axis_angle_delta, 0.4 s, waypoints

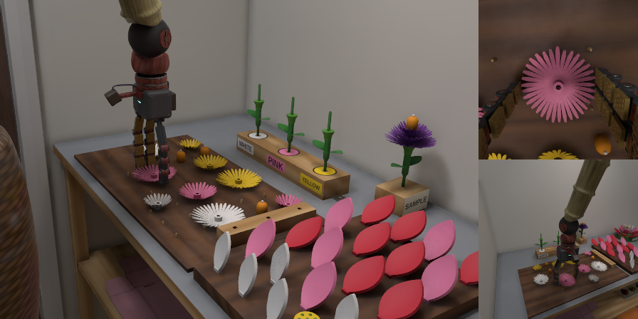R 559 50 30, 0 0 -100, 40 92 0, 90. Camera -208 -734 489, 75 55 -37, 60 -80 3

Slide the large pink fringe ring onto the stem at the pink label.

position: 0.9 -0.8 2.8; rotation: 0.69 -0.72 0.00 0.4; gripper: 8.6
